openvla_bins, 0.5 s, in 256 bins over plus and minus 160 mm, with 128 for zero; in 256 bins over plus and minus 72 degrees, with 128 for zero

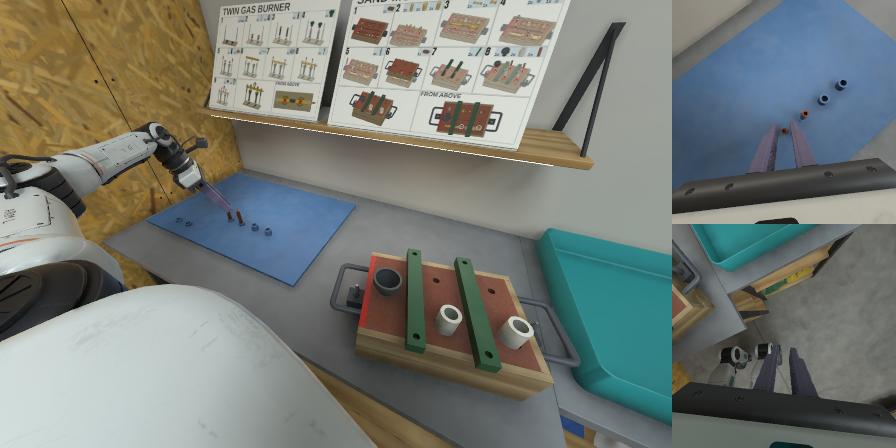R 396 290 83, 0 79 62, 51 53 -68, 20. L -364 -60 741, 34 59 73, 53 52 -67, 24. Base. Head 45 38. Camera 478, 0 -79 -61

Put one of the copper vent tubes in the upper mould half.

128 128 128 128 128 128 40 128 133 132 128 128 128 0 128 128 128 128 128
